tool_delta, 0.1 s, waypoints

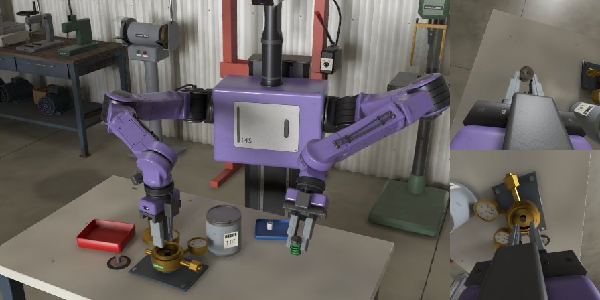R -163 705 1103, 0 100 0, -57 0 -82, 20. L 154 683 1036, -27 76 -59, -91 0 41, 23. Base. Camera 1607, -1 39 92, 100 2 0

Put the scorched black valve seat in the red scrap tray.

R510497507500500500500 L501501500500499500477 B500500500
